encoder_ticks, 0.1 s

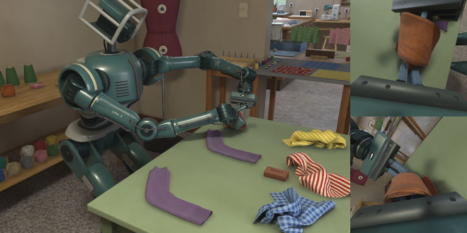R joints 55 -18 -32 50 73 -69 158, 516 241 834, -10 90 -41, 79 -18 -59, 10. L joints 88 60 -92 87 -64 71 -61, 509 267 817, 5 -50 -87, -99 -12 1, 7. Torso joints 245. Base. Camera 1035 -1054 1362, -51 78 -35, 84 54 -2
2672,1840,1680,2612,2883,1262,3840,10,3052,2733,1005,3038,1316,2858,1352,7,245,0,0,2048

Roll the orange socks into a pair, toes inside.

2667,1850,1682,2628,2884,1254,3847,10,3052,2733,1005,3038,1315,2857,1353,6,245,0,0,2048
